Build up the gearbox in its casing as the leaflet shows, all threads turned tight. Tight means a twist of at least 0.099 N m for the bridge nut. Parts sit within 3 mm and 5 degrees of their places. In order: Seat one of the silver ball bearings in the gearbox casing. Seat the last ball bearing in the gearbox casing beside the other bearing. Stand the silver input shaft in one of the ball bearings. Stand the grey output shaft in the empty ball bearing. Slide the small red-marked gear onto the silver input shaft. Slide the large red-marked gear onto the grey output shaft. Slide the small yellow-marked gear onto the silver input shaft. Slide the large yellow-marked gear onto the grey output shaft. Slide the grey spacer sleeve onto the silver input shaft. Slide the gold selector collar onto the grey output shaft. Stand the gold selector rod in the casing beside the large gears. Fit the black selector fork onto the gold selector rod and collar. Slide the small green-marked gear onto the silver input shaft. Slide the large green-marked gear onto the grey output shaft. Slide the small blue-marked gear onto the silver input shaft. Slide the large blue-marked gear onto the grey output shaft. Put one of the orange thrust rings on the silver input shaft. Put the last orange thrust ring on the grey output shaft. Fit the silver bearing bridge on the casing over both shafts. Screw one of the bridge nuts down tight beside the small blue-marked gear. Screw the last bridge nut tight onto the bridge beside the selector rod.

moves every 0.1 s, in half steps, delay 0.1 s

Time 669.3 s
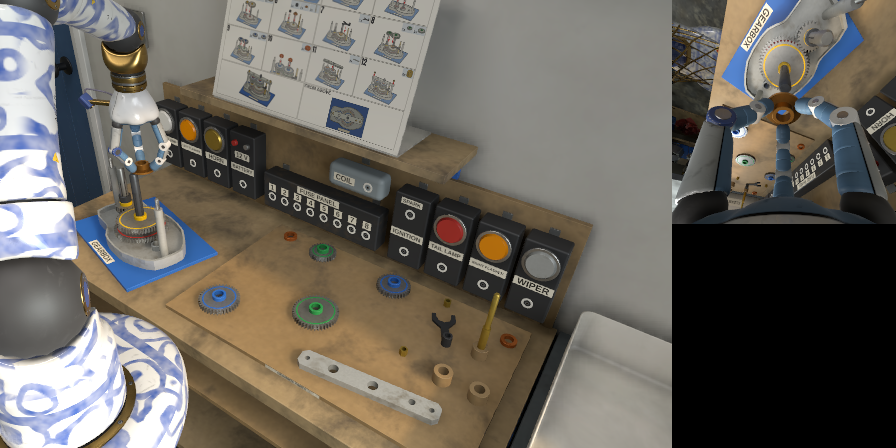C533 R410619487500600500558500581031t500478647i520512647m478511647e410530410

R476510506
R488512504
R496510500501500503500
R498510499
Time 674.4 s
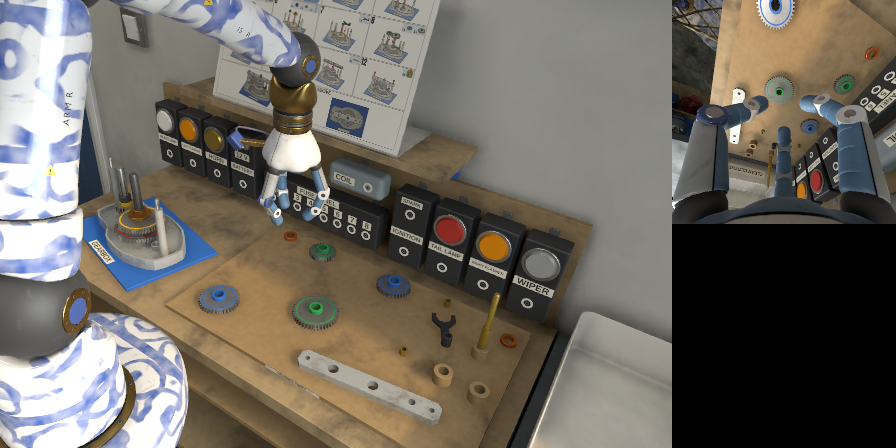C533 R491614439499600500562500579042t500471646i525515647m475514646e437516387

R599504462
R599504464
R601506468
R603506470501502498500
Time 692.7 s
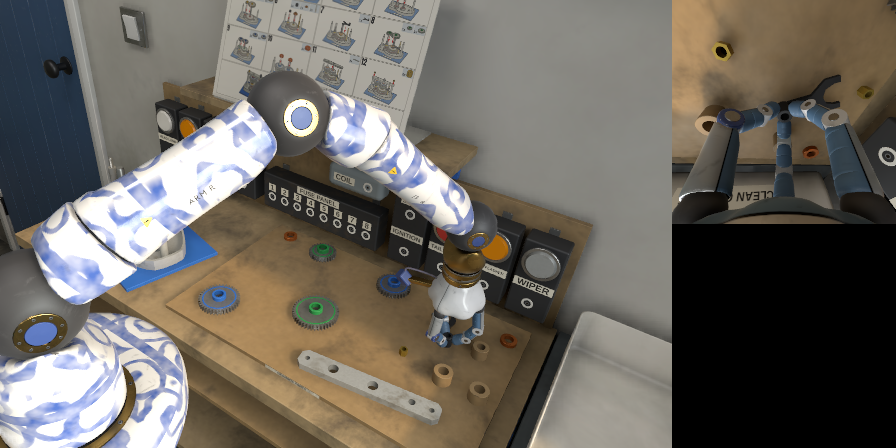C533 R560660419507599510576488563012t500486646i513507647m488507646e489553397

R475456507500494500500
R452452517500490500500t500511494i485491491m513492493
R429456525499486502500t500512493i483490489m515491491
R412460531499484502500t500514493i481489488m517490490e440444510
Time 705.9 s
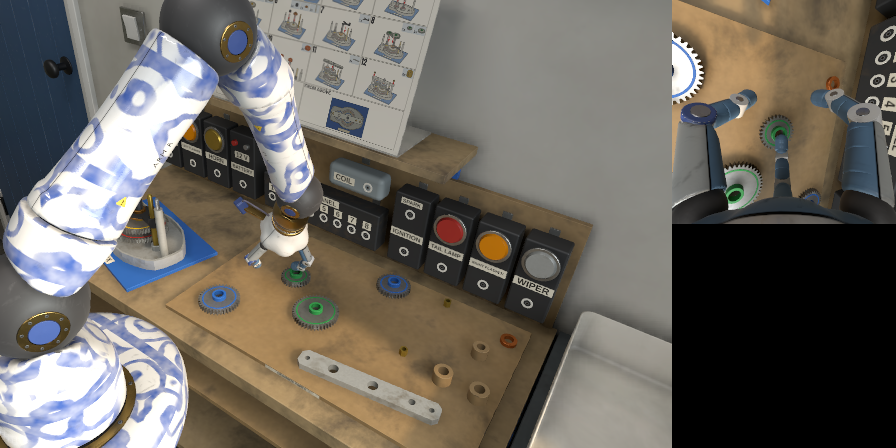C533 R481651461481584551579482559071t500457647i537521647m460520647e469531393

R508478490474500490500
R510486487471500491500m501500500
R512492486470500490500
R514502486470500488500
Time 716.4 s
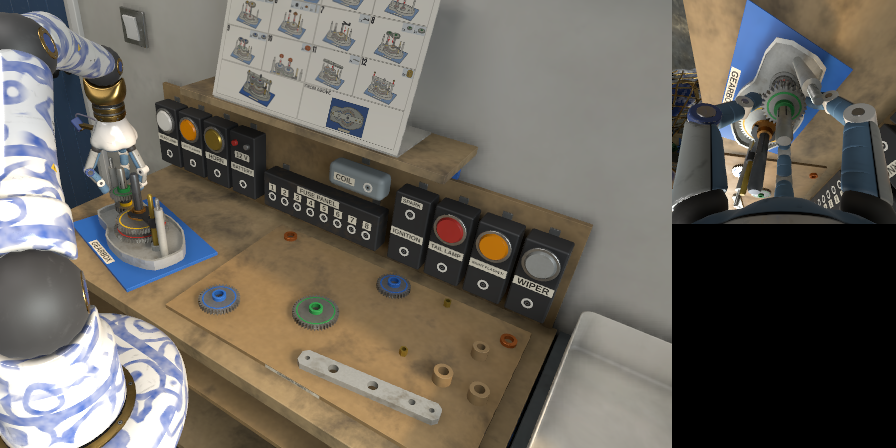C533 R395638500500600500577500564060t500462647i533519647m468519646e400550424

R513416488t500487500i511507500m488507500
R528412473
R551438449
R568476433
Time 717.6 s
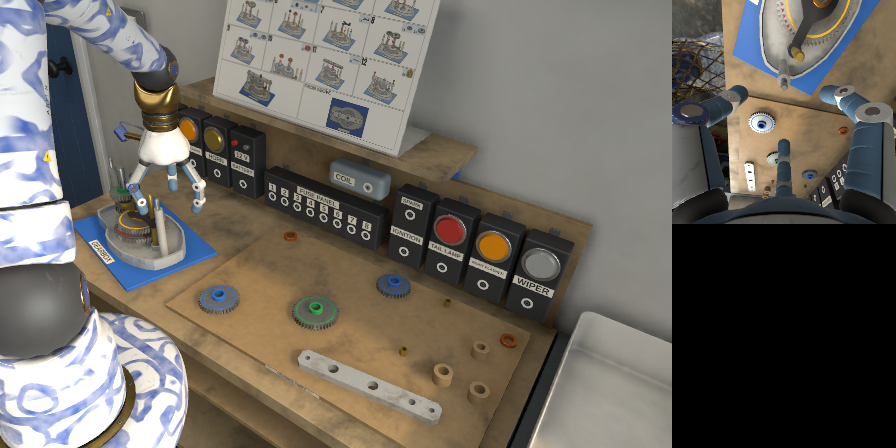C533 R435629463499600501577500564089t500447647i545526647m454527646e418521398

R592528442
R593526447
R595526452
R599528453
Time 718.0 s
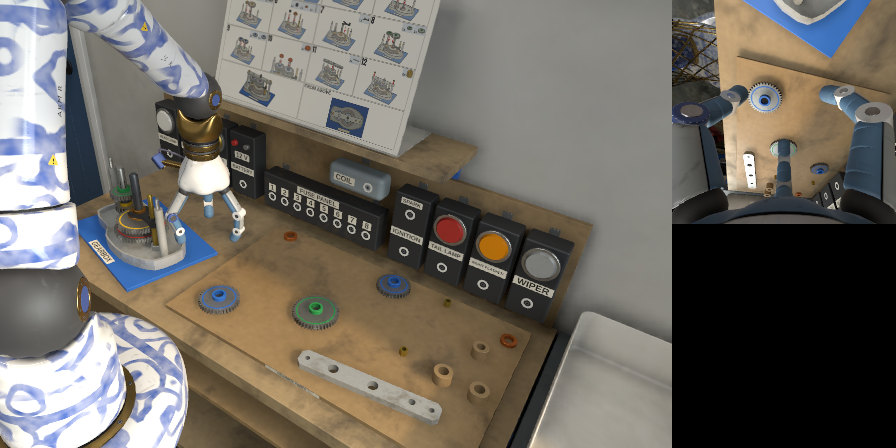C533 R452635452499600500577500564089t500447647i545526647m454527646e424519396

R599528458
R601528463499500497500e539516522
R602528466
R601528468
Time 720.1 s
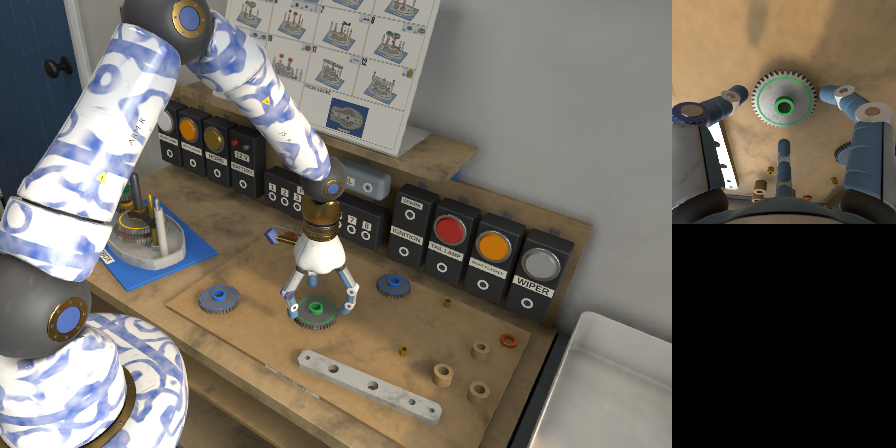C533 R501658435500600500576500564089t500447647i545526647m454527646e455534409

R501520498
R501512498
R500508500
hold
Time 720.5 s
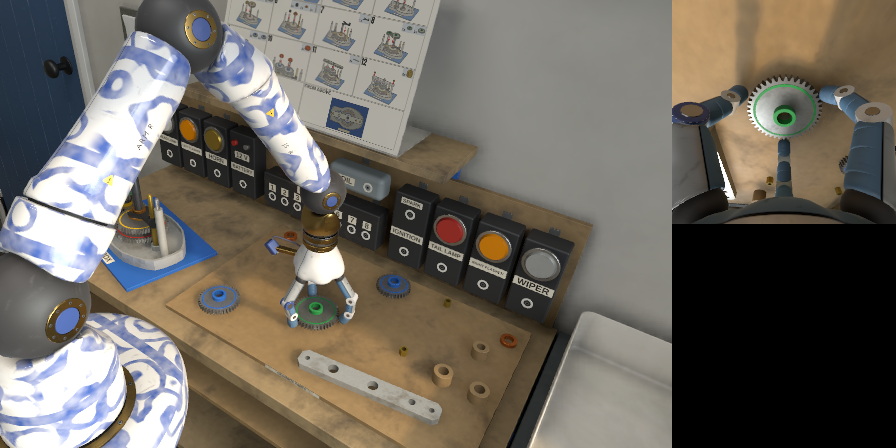C533 R501663434500600500577500564089t500447647i545526646m454527646e457537411

Ri501501500
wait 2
Rt500505500i495498500m505497500
hold
Rt500505500
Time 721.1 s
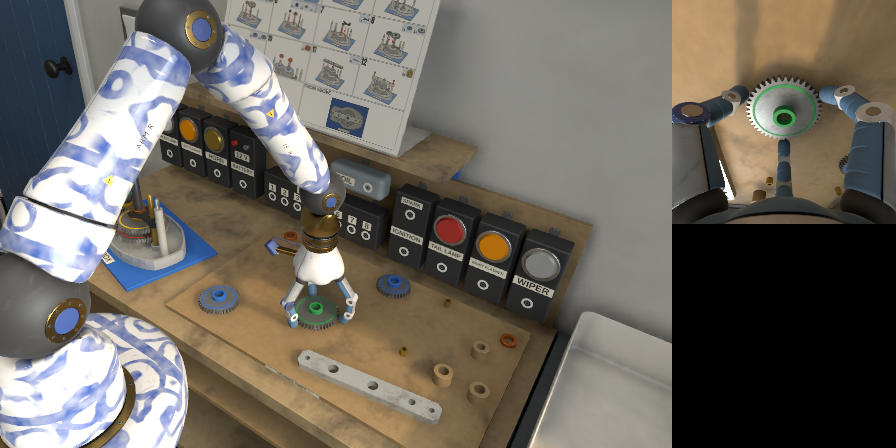C533 R501663435500600500577500564085t500450647i544525646m456525646e457537410

Rt500505500i495497500m505497500
Rt500505500
Rt500505500i500500501m504497501
Rt500499500m504498501
Rt500499500
Rm504497500
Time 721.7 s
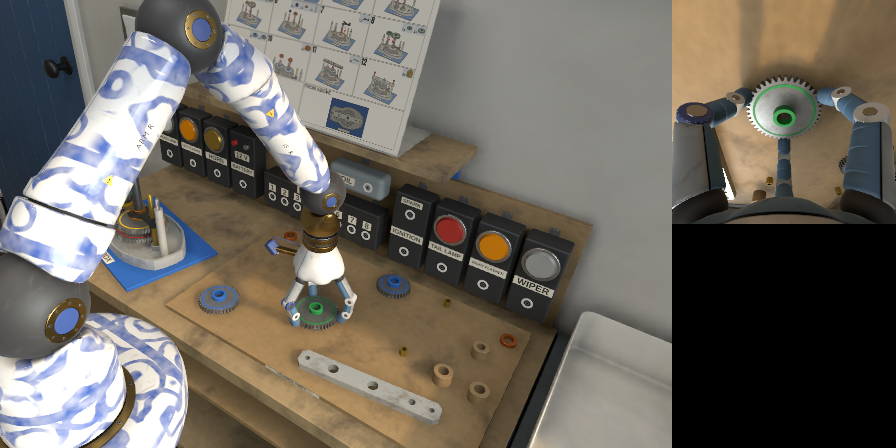C533 R502663434500600500577500564080t500452647i543525647m460523647e457537411

Rt500504500i495498500
Rt500511498i487493498m513493497
Rt500517497i479488496m521488495
R498498499t500518497i477487495m522487494
R498488499t500517497
R492470503m522488494
R478450511
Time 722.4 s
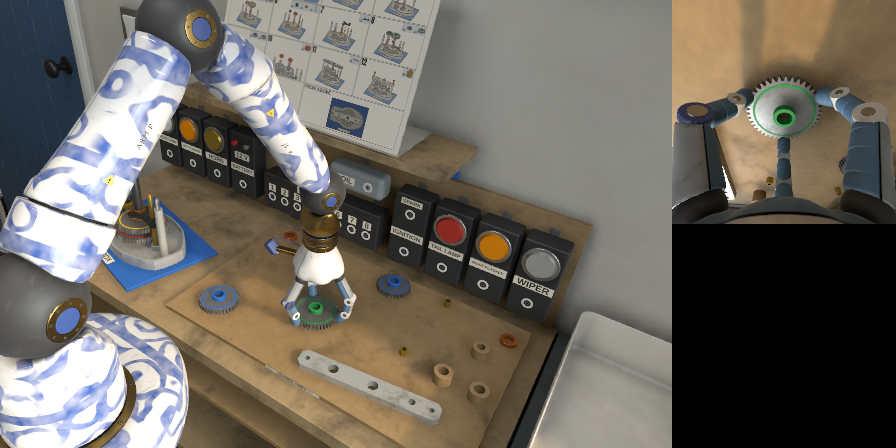C533 R501663434500600500577500564076t500454646i541524646m461522646e457536410

R459440520500502500500
R435440532
R422446540500502500500e430472491
R416452544500504500500e432478492
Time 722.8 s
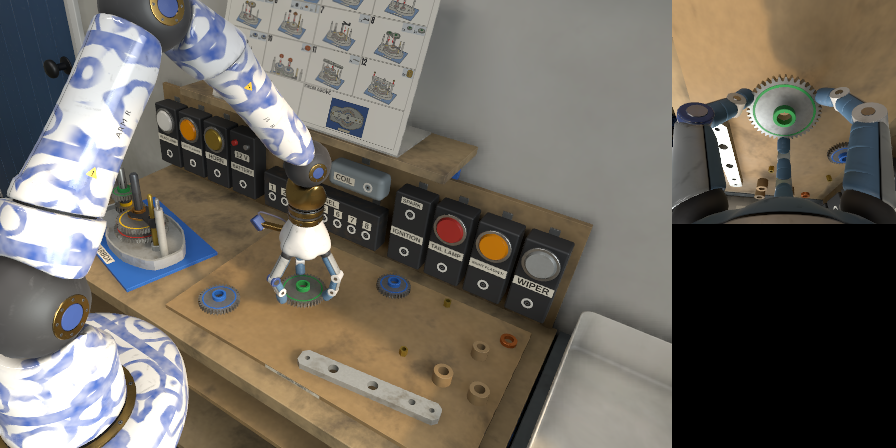C533 R491650440500600500577500564076t500454646i541524646m461522646e443528406

R413456545
R413458545499504502500
R411458544
R411458544500502500500
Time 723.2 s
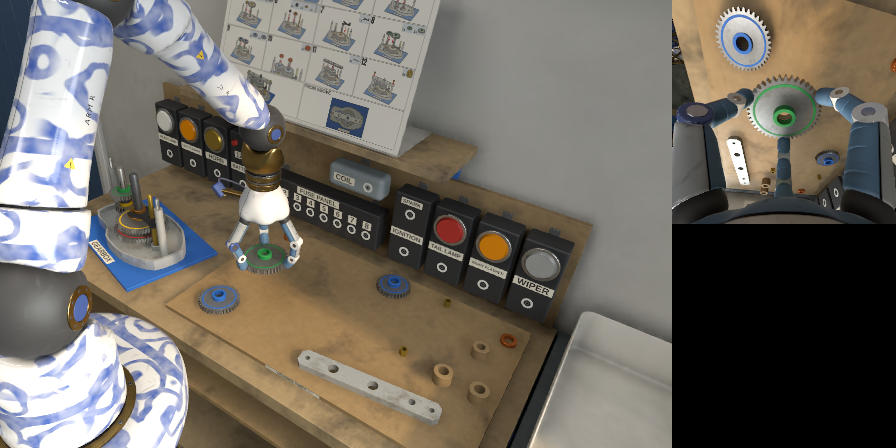C533 R474642448500600500579500562076t500454646i541524646m461522646e433524404

R413458545500504500500
R413458545
R413458545499502502500
R412458542499504502500
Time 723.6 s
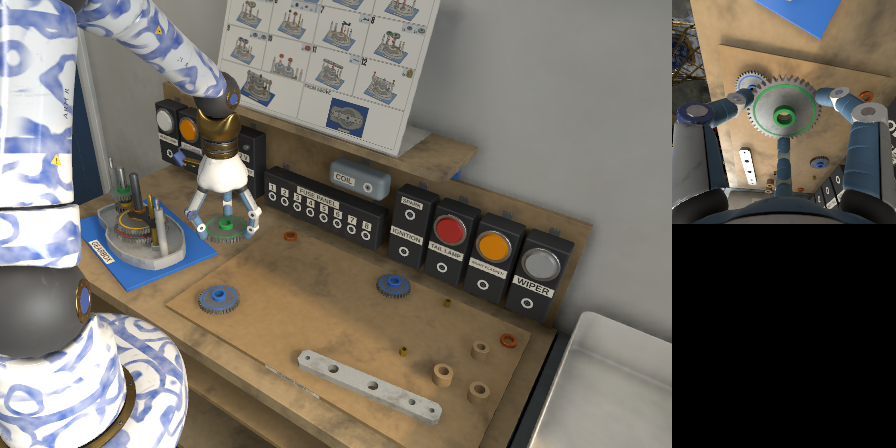C533 R453632460501600500580500560076t500454646i541524646m461522646e422522400

R411460544
R413460545502502501500
R415462545502502501500
R413464545499504502500e463514511
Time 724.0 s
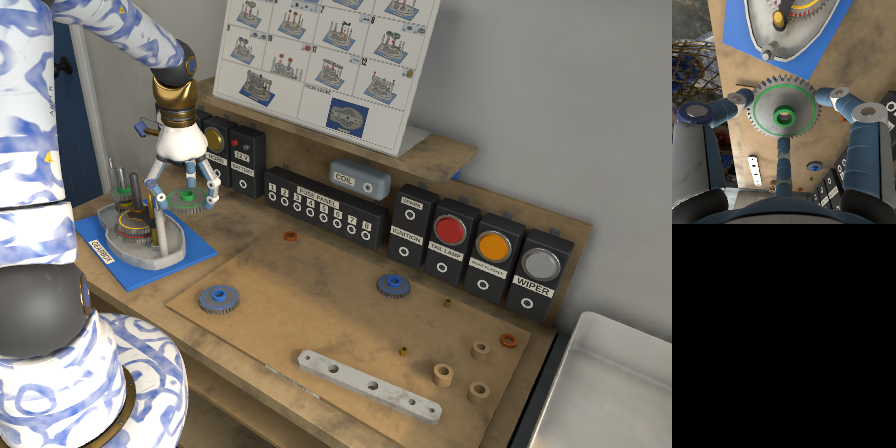C533 R434624469501600500582499558076t500454646i541524646m461522646e415523400

R418472543m522489495
R433484538
R454494529502500501500
R473500519
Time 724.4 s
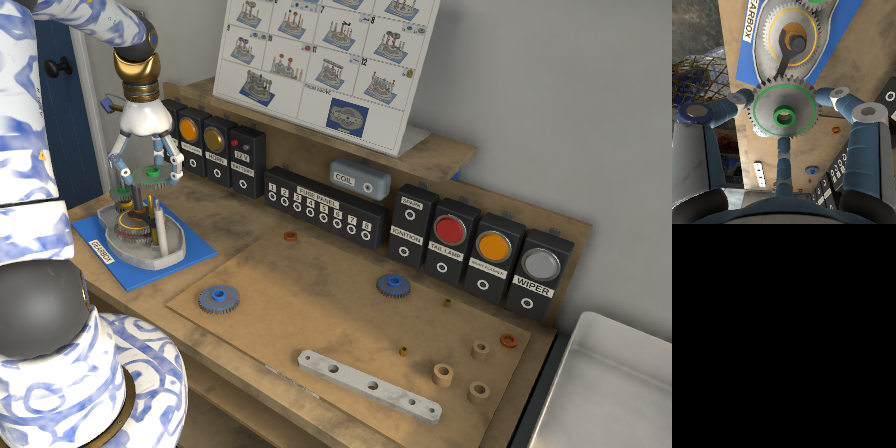C533 R419619477501600499583500556076t500454646i541523646m461522646e409526403

R485500511
hold
hold
hold
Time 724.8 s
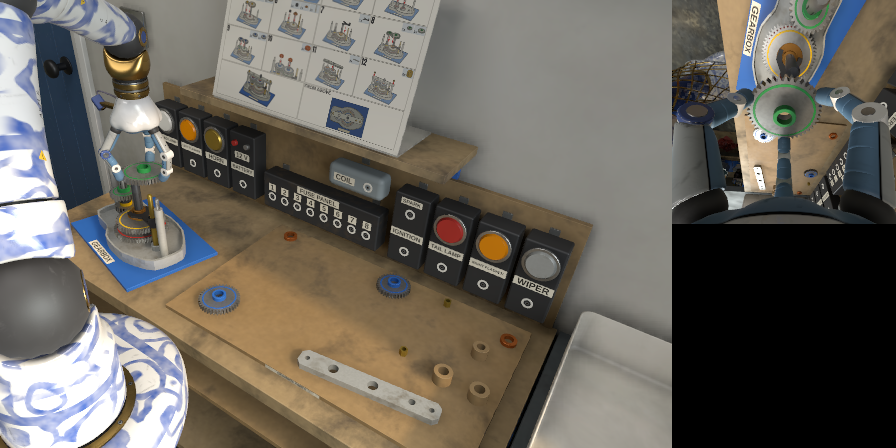C533 R415620480500600500583500556076t500454646i541523646m462522647e408527405

R500498500
hold
hold
hold
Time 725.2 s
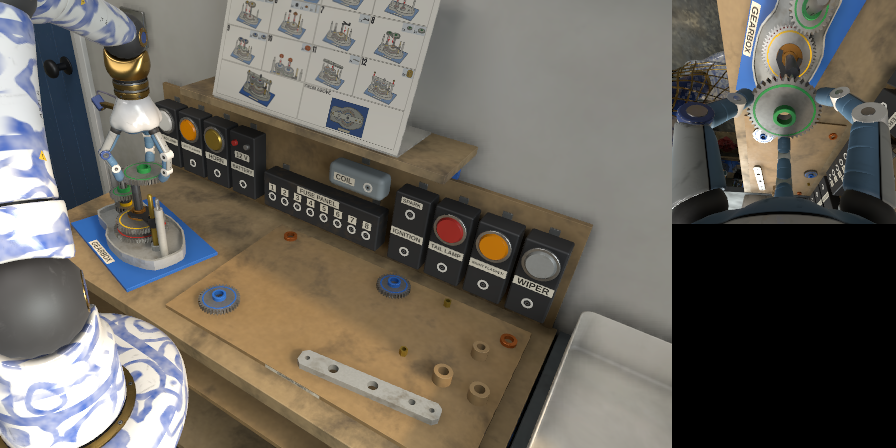C533 R415620481500600500583500556076t500454646i541523646m462522647e408528405

R491496505
R481498514
R471500523
R467502528
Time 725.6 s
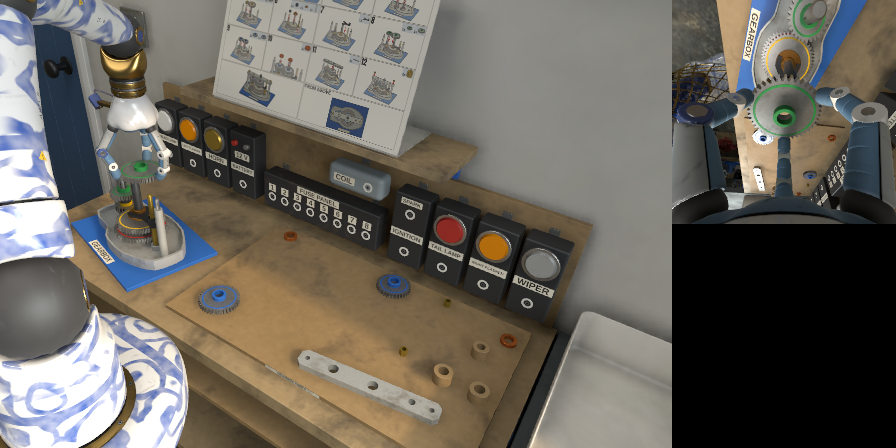C533 R411620483500600500583500556076t500454646i541523646m462522647e406530407

R471504523502500501500
R481506514
R491506507
R497506503
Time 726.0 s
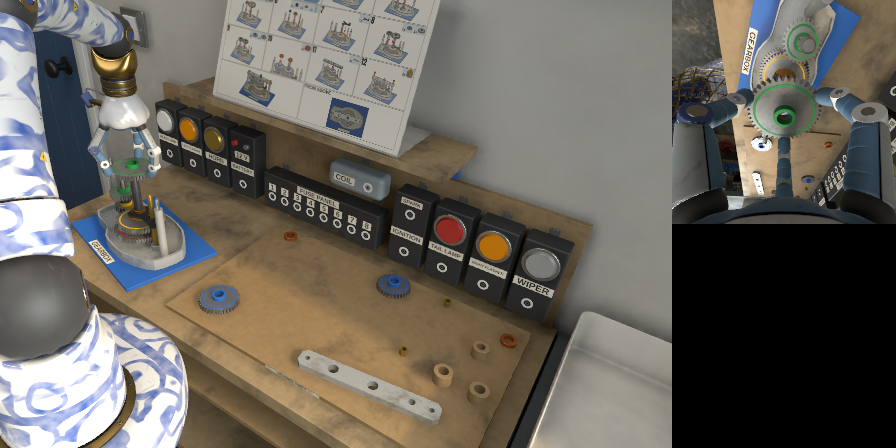C533 R407622487500600500583500556076t500454646i541523646m462522647e405532410

R500506500
R501506498
R500508500
R500510500
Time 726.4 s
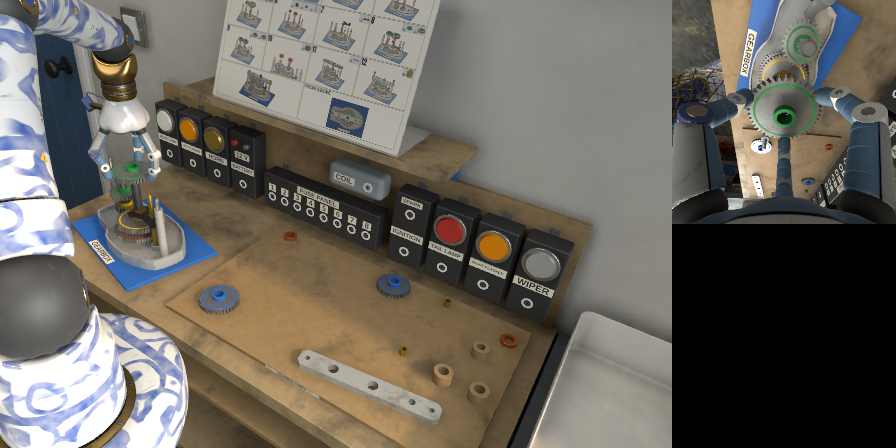C533 R407624487500600500583500556076t500454646i541523646m461522647e404533411

R500516500
R501524498
R501540498
R501552498
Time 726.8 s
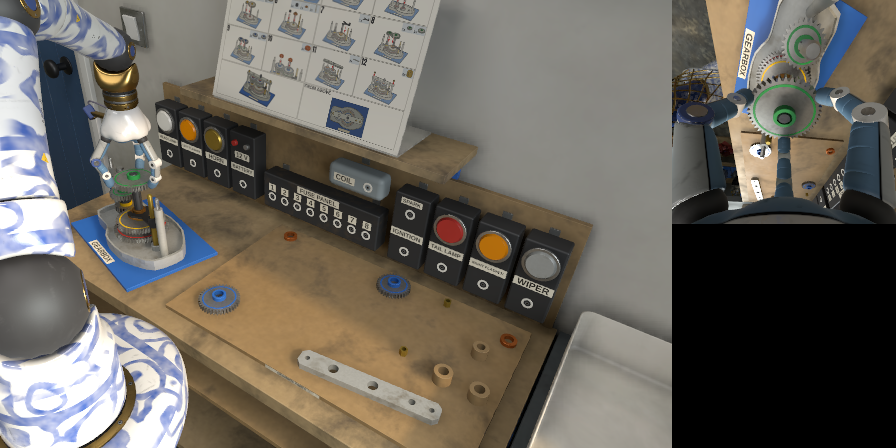C533 R407629487500600500583500556076t500454646i541523646m462522647e404534412

R500552500i477489495m523489494
R500544500
R501532498
R501522498
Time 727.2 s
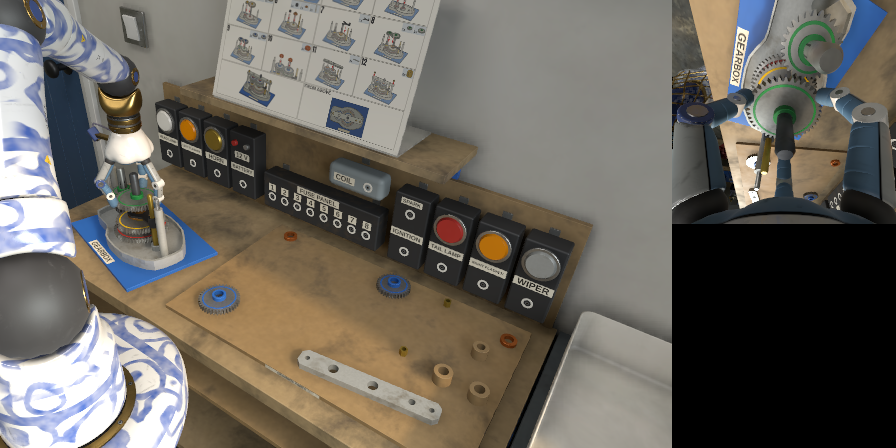C533 R406640487500600500583500556076t500454646i541524646m462523647e403538415

R502512501
R502506501
R500502500
hold
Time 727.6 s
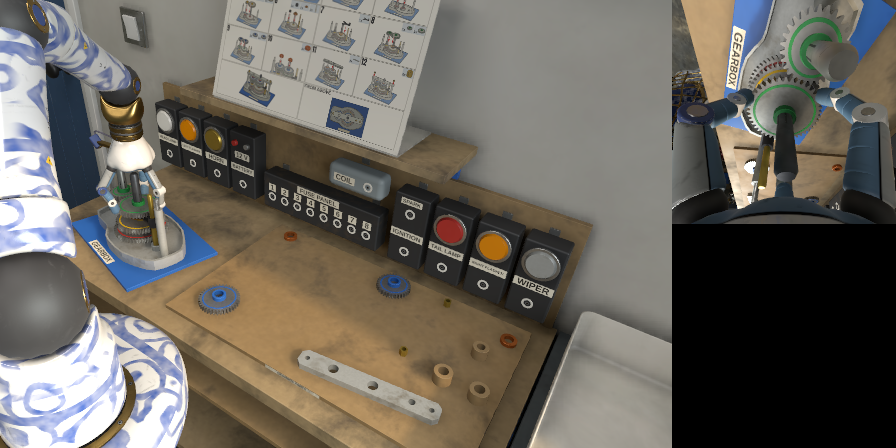C533 R407643487500600500583500556076t500454646i541524646m462523647e403540417

hold
Rt500508499i488494498m512494498
Rt500499500i500500501m500500501
R501496498i501500500m499500500
R501492498t500499500i501501500m499501500
R500476500t500498500i501501500m499501500
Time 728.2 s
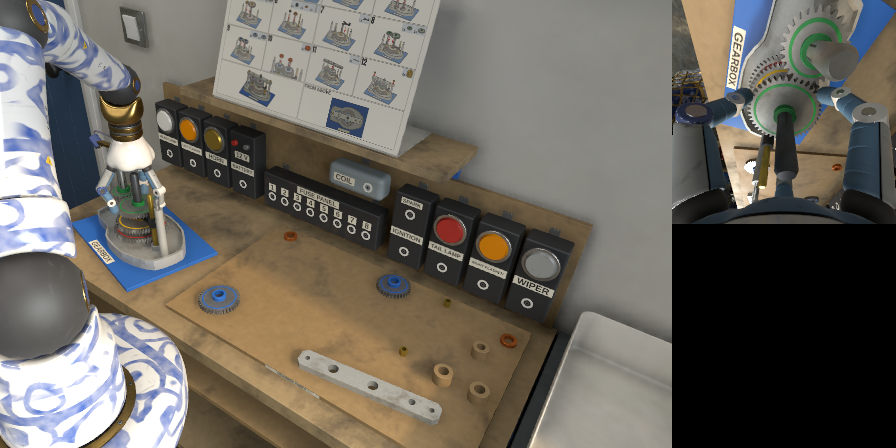C533 R407643487500600501583500556080t500453647i543525647m460523647e403540417

R500460500t500497500i502501500m498501500
R500468500i501501500m497502500
Ri500500499
hold
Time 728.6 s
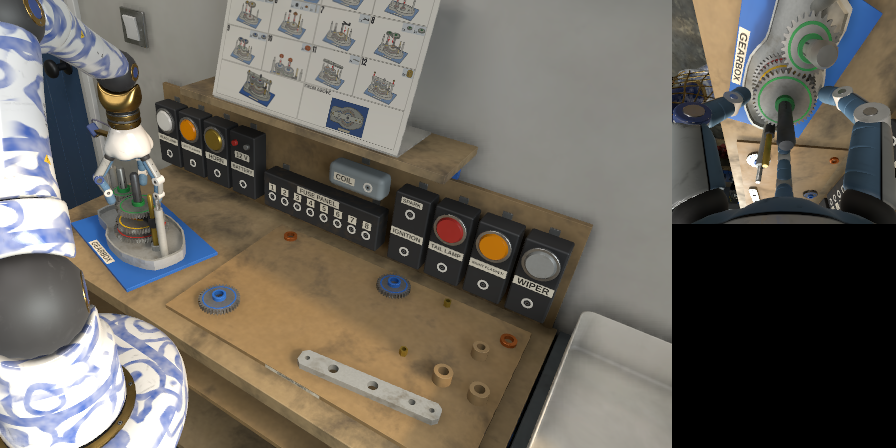C533 R407637487500600501583500556084t500450647i544526647m457525647e403537414

hold
R501482498t500503500i498498501m502498500
R501460498t500505500i496497501m504497500
R503438499504500501500t500505500e502476475
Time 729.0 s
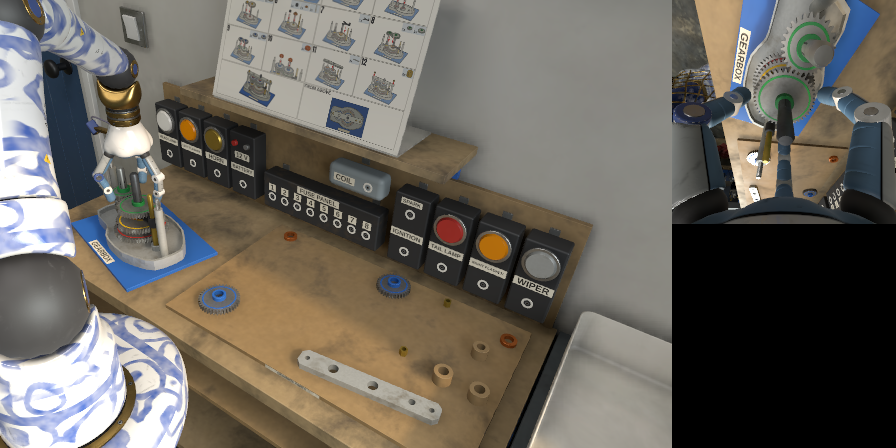C533 R407634487500600501583500556082t500451647i543525647m458525647e403537414

R510424497507500503500t500505500i496498500m504497500
R532422489509498504500i496498499m504498499
R563434482512498503500t500509499i489494498m511494498
R586466479512498503500t500501500i499499500m501500500
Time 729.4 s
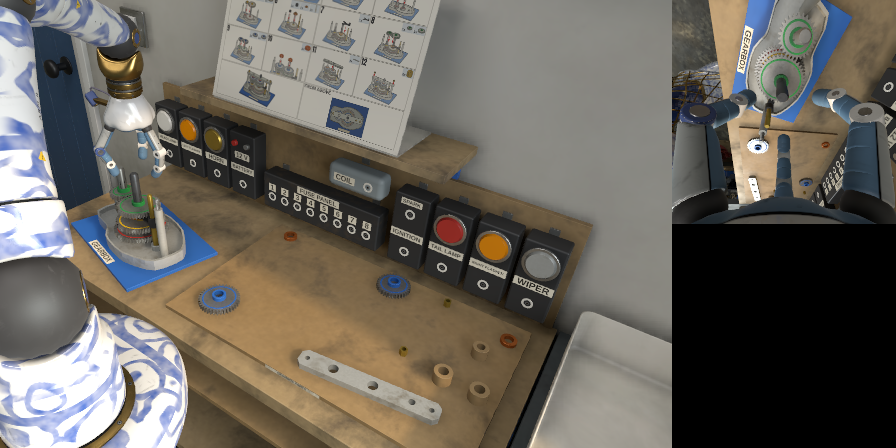C533 R411619486498600507582498557070t500457647i537522646m463521646e406529407

R599494473511498504500t500498500
R602512472511498504500
R602520472511498504500
R602524472510498502500i501501500
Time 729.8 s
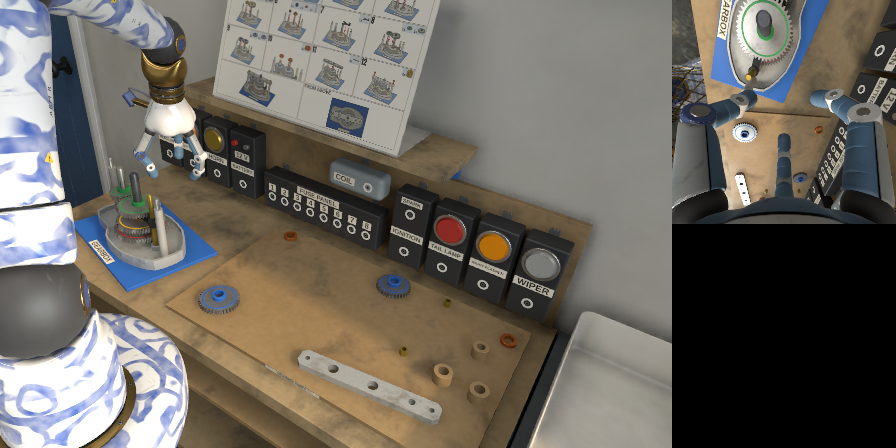C533 R435619480494598517581495558069t500457646i537521647m463521647e419521399

R604524473510498502500
R602522472512498503500
R602522472512498503500
R602522472512498503500
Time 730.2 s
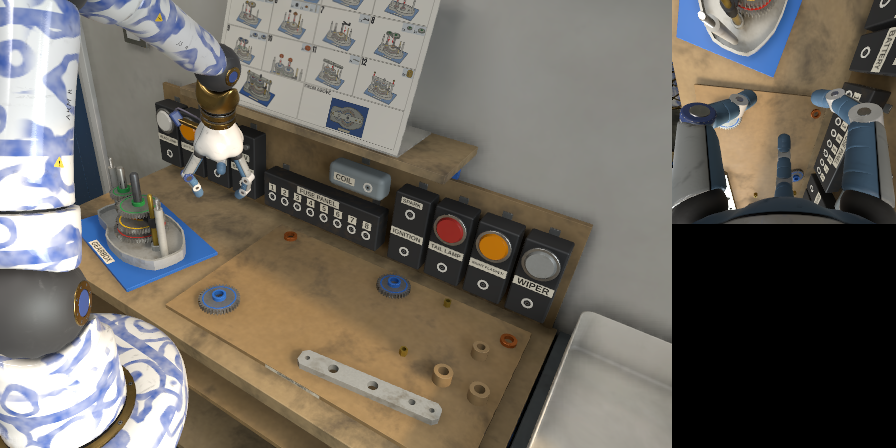C533 R455623475491597524581492559070t500457646i537521647m463521647e427520398

R599524473511498504500e549508507
R602524472512498503500e553512508
R602524472512498503500e559514509
R602524472512498503500e564518506
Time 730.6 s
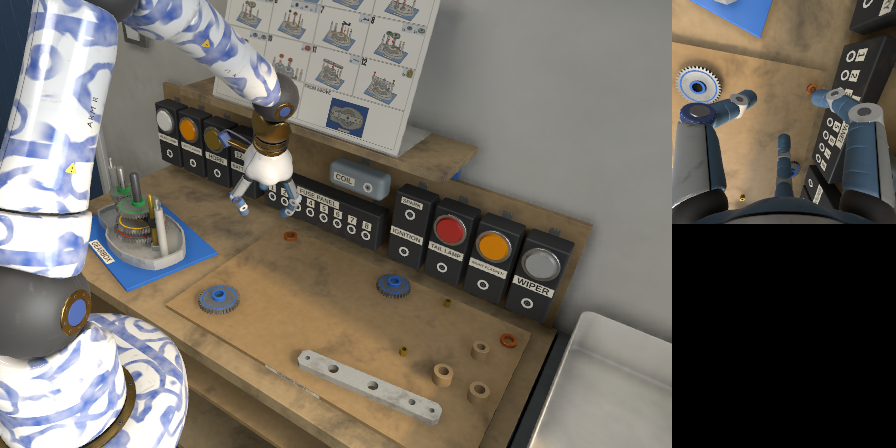C533 R476629469488594532580489559070t500457646i537522647m463522647e439522399

R604526471514498503500e569522506
R602524472514498503500
R602522472512500503500
R602524472512500503500
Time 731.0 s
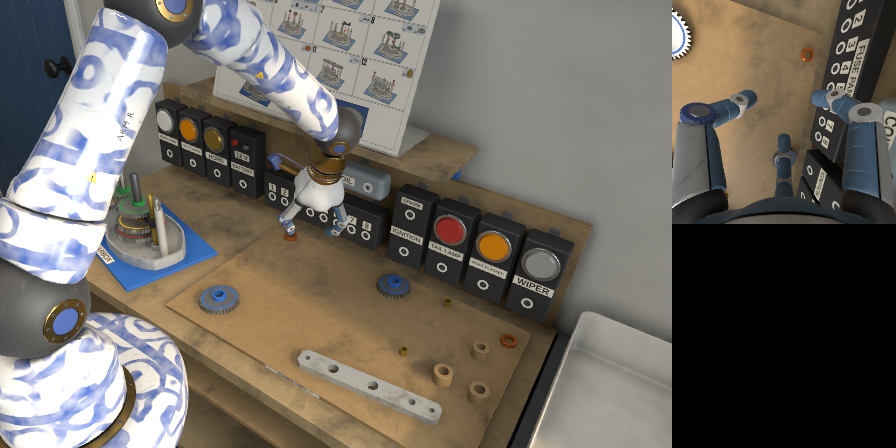C533 R499634463485590541579486559070t500457646i537522647m463522647e454527400

R599526473512498503500
R599528473514498503500
R596532476514498503500
R580536483512500503500
